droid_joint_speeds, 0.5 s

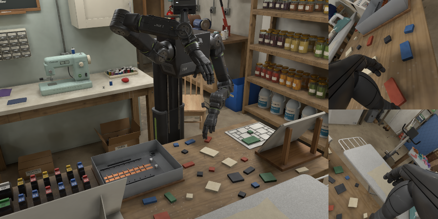R joints -13 128 23 116 100 -51 46, 490 -289 461, 0 0 -100, 100 0 0, 81, tips 13 -10 103, 18 89 104, 3 90 105, -11 90 102, -24 88 86. L joints 8 19 -57 112 21 -64 -6, 308 -57 41, -1 0 -100, -41 91 1, 68, tips 12 2 104, 20 -79 105, 5 -80 106, -8 -34 56, -18 -32 50. Torso joints 847. Base. Camera 1303 -1120 837, -73 56 -41, 62 78 -3

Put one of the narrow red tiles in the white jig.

[0.00, 0.00, 0.00, 0.00, 0.00, 0.00, 0.00, 0.00, 0.000, 0.000, 0.000, 0.000, 0.000, 0.000, 0.000, 0.000, 0.000, 0.000, 0.000, 0.000, 0.000, 0.000, 0.000, -0.02, 0.00, 0.00, -0.14, -0.01, 0.16, -0.04, 0.15, 0.000, 0.000, 0.000, 0.000, 0.000, 0.000, 0.000, 0.000, 0.000, 0.000, 0.000, 0.000, 0.000, 0.000, 0.000, 0.000, 0.000, 0.000, 0.000]
